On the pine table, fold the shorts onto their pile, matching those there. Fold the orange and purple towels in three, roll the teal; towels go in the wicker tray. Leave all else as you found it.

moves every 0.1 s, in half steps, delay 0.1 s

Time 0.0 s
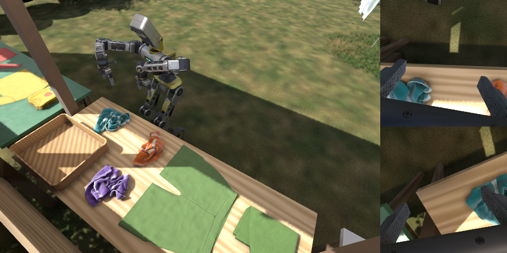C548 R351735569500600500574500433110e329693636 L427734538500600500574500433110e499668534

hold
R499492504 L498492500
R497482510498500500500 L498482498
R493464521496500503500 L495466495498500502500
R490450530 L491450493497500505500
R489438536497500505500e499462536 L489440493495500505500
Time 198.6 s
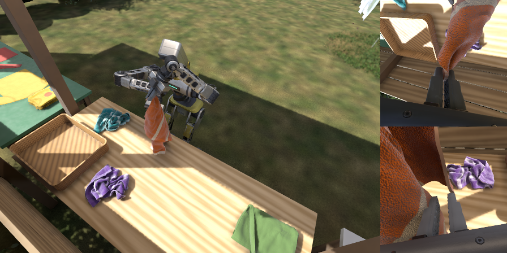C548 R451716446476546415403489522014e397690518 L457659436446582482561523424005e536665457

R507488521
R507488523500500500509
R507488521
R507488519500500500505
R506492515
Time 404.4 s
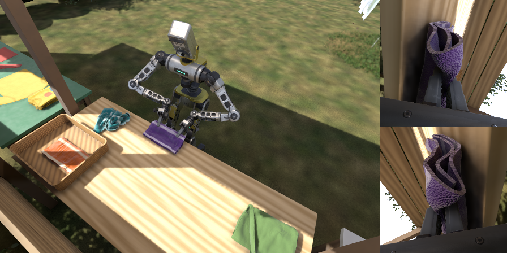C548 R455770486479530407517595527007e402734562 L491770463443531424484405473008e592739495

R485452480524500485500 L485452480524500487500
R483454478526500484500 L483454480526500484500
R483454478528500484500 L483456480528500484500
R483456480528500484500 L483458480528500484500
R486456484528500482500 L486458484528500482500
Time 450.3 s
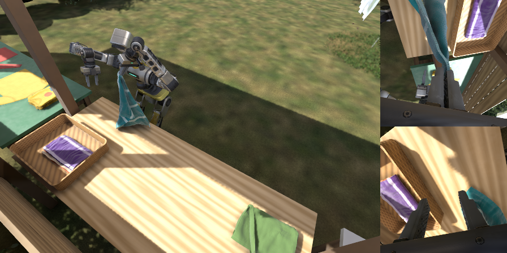C548 R340715527494595470568526568045e297684594 L410661489444583501441461430003e480676494

hold
L502494500498504500500
L502488498494508503500
hold
L500496500498502500500
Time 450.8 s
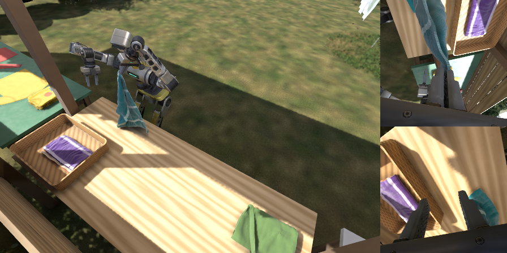C548 R340714527494595470568526568045e297684594 L410660489443582501439459432003e479676495

hold
hold
hold
R500492500e500490502 L502492500e502492500
R500478500e500476502 L500478500e502478500
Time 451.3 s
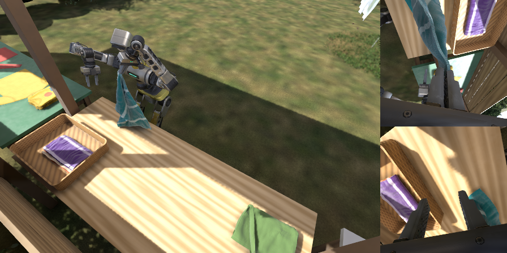C548 R341714527494595470568526568045e297684594 L410659489443582501438458433003e479675495

R500462500e500464500 L500462500e500462500
R500450500e500456500 L500450500e496454503
R500448500e502454500 L500448500e494452503
R500456500e500458500 L500456500e498458500
R500460500e500460500 L500460500e502460500
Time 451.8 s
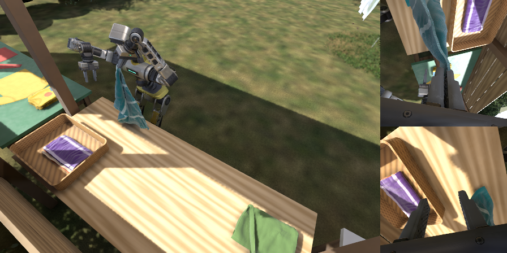C548 R340704527494595470568526568045e298675594 L410649489443582501439458433003e478665495

R500460500e500460500 L500460500e500460500
R500460500e500460500 L500460500e500460500
R500464500e498462500 L500464500e502462498
R500474500e496466503 L500474500e510470497
L500488500
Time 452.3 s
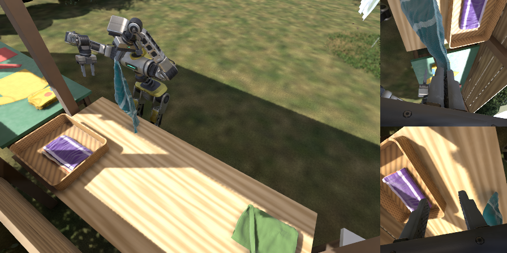C548 R341693527494595470568526568045e297664594 L410638489443582501438458433003e478655495

hold
hold
hold
hold
hold
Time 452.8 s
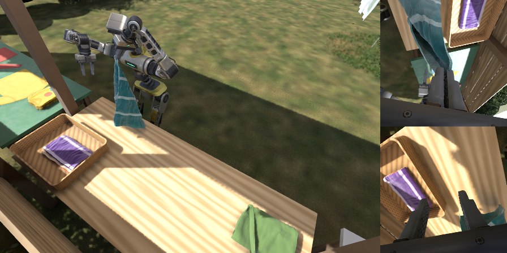C548 R340692527494595470568526568045e297662594 L410637489443582501438458433003e479653495

hold
hold
hold
hold
hold
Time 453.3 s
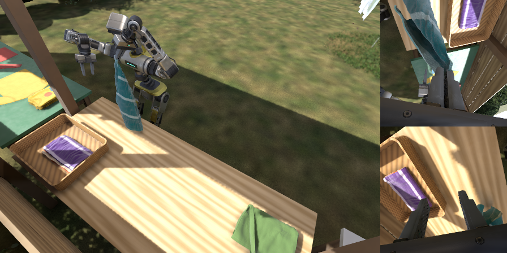C548 R341692527494595470568526568045e297662594 L410637489443582501438458433003e479653495

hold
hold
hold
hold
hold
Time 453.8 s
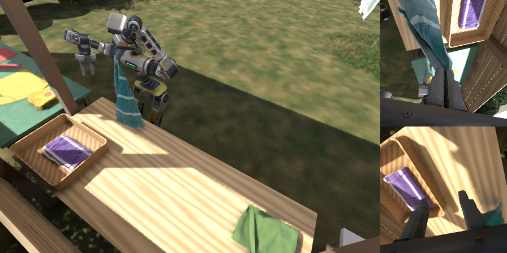C548 R341692527494595470568526568045e297662594 L410637489443582501438458433003e479653495

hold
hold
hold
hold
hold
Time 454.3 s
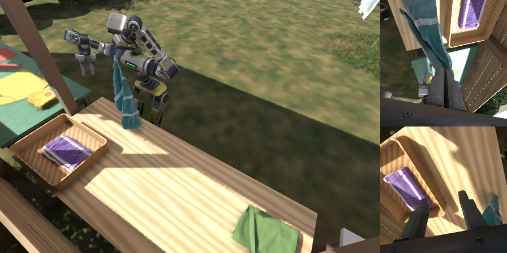C548 R341692527494595470568526568045e297662594 L410637489443582501438458433003e479653495

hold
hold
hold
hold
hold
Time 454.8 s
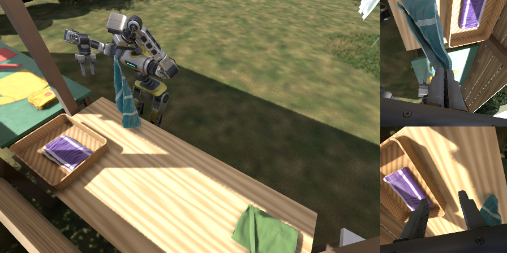C548 R341692527494595470568526568045e297662594 L410637489443582501438458433003e479653495

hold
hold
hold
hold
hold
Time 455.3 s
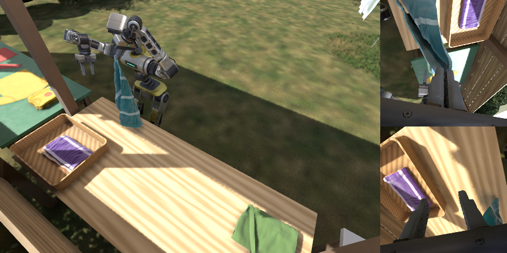C548 R341692527494595470568526568045e297662594 L410637489443582501438458433003e479653495

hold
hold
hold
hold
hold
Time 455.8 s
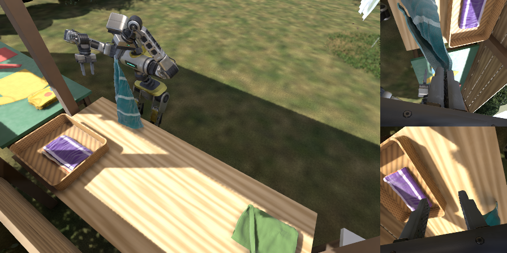C548 R341692527494595470568526568045e297662594 L410637489443582501438458433003e479653495

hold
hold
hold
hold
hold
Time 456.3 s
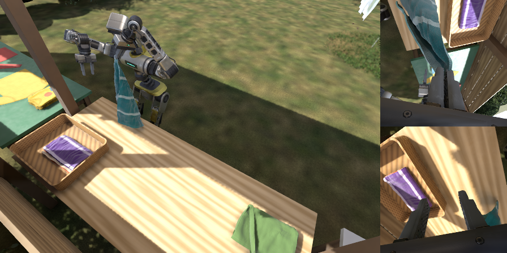C548 R341692527494595470568526568045e297662594 L410637489443582501438458433003e479653495

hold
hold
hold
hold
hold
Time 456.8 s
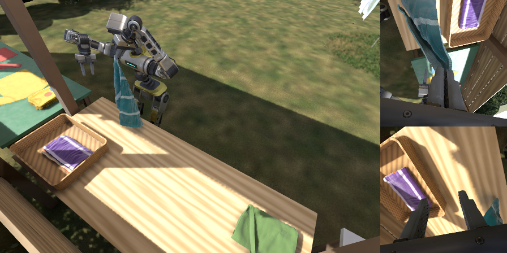C548 R341692527494595470568526568045e297662594 L410637489443582501438458433003e479653495

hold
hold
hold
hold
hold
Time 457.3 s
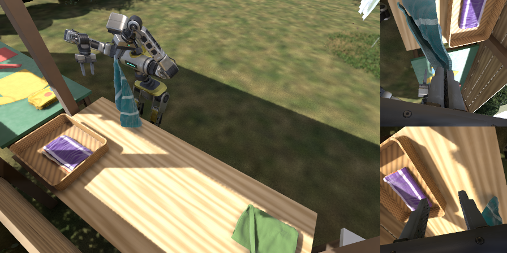C548 R341692527494595470568526568045e297662594 L410637489443582501438458433003e479653495

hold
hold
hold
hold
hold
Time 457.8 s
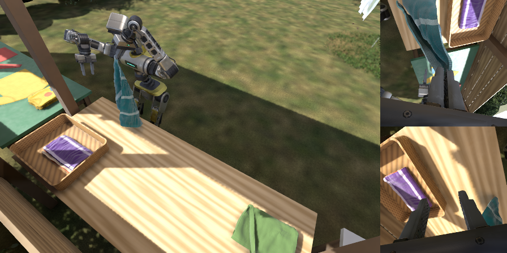C548 R341692527494595470568526568045e297662594 L410637489443582501438458433003e479653495

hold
R502502498496496499500 L498500498500496502500
R505504495494494499500 L497498494502492502500
R507506495492490499500 L495498491504484501500
R509508493488486498500 L492498489505478503500
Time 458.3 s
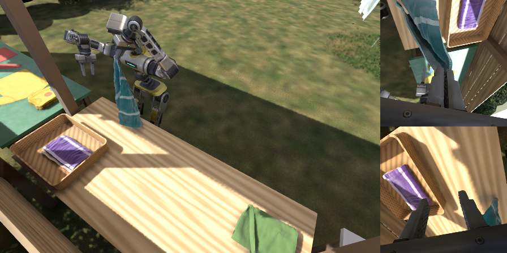C548 R341692527495594467567528569045e297662595 L410637489442582500441459431003e479653495

R511510490486482498500 L490498487505476503500
R513510490486482498503 L490498485506474503500
R512508488483482496500 L490498485506472503500
R512508488483482496500 L492498485507472505500
R513508490484482498500 L492498487507474505500
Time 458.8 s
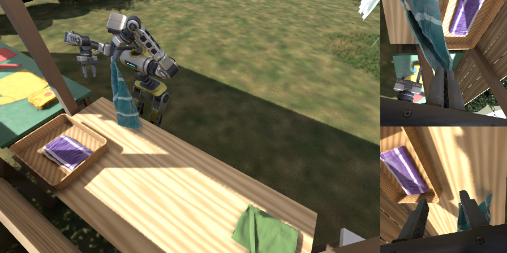C548 R344695524504589454555537575048e293668599 L407636485441580490461462416003e479652495

R513510490486482498500 L492498485507472505500
R512510488485480496500 L492498485507472505500
R512510488483480496500 L490498485506472503500
R512510488484482498500 L492498485508474503500e499488506
R514508488484482498500 L492498485506472503500
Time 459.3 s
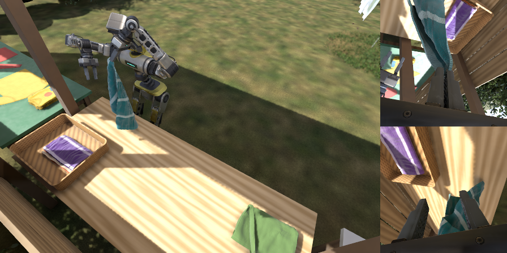C548 R348697521515581443543547577048e291674602 L405636481442579481485467407003e479650496

R514508488483482496500 L492498487507472505500
R515508490485482496500 L492500487507474505500
R513508490485484496500 L492500485506474503500
R514508488487486494503 L492500485506474503500
R514508488490494485500 L492498487505476505500
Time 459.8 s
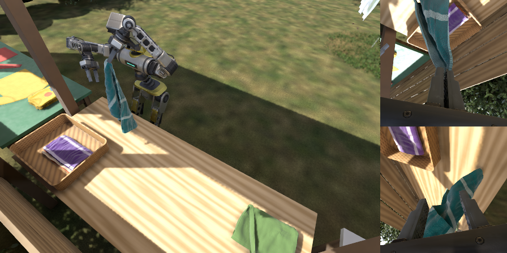C548 R352700518527572435532556576048e289680604 L403636477445579472510473404003e478648497

R514508488495504476500 L492498487505480505500
R514508488496508474500 L492500487505482505500
R512508488496508472500 L492500487503482504500
R512508486496508472500e499512508 L492500487503482504500
R512506486496508472500 L492498489503482506500
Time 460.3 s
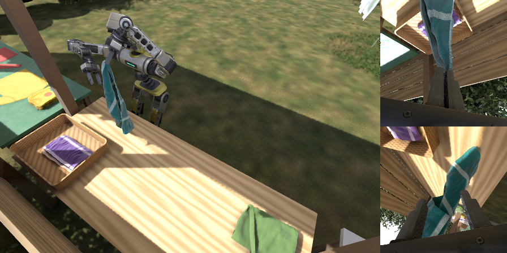C548 R355702514539561431547552572051e288685606 L400636473448578465529477407003e476647497

R512506484496508474500 L494498487505482505500
R512508484498508474500 L494498487505482505500e497490506
R512508484498508472500 L492500487505482503500
R510506484496508472500 L492500489503482504500
R510506484496508474500 L492500487503480506500
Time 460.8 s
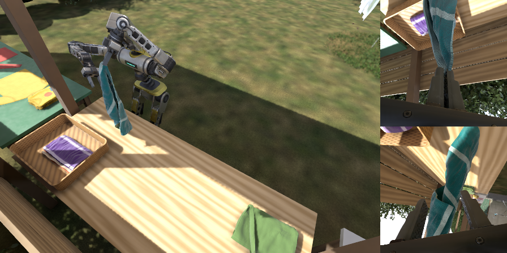C548 R358704511546550427562541567051e288689606 L399636470450577460543482412003e475646498

R510506483496508474500 L494500487503480506500
R512506482496508472500 L494500487505482505500
R509506481496510472500 L492498489505482505500
R509506481496508472500 L492500487503482504500
R507506481496508472500 L494500489503482504500
